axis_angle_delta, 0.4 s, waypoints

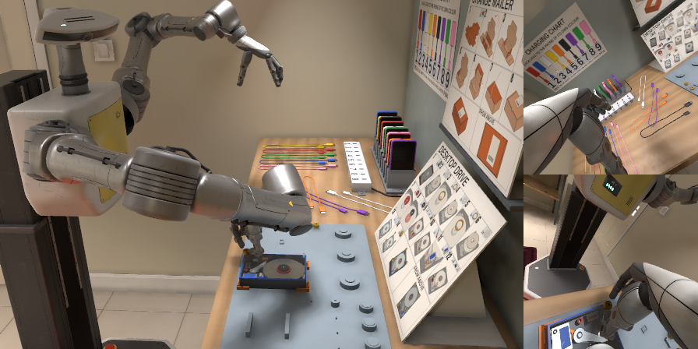R 468 -125 52, -3 3 -100, -68 73 4, 11, tips 16 31 123, 18 71 124, 7 46 76, -11 43 67. L 452 419 335, 0 0 -100, -100 0 0, 104, tips 9 10 133, 25 -112 135, 6 -113 135, -11 -113 131. Base. Camera 605 -1133 662, -9 92 -38, 100 9 -2

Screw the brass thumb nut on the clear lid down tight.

right position: 0.0 0.2 0.0; rotation: -0.01 0.00 1.00 57.3; gripper: 1.2; thumb: 0.0 0.0 0.0; index: 0.0 0.0 0.0; middle: -0.1 0.1 0.3; ring: 0.0 0.0 0.4
left position: 0.0 0.0 0.0; rotation: 0.54 0.82 -0.17 0.1
base: 0.0 0.0 0.0
